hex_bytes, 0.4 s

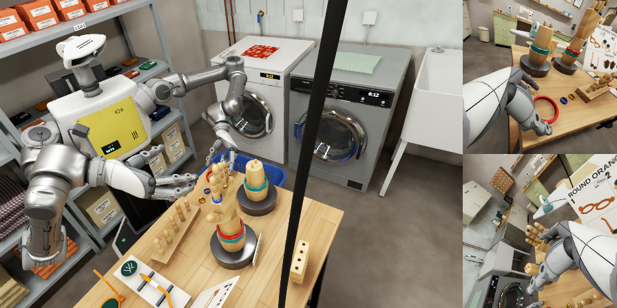R -179 403 461, 64 28 71, 64 32 -70, 104, tips 9 -10 133, 25 112 135, 7 113 135, -11 113 131. L -135 695 744, -47 63 -62, -82 -4 58, 59, tips 10 1 134, 16 -103 135, 7 -47 80, -11 -44 71. Base. Camera 728, -8 65 76, 99 12 0

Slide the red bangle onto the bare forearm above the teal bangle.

8008008008008008000008008008008008008008008008008008008007C57FD8D48008008008DF81178380080088D800800800800800800800800800800
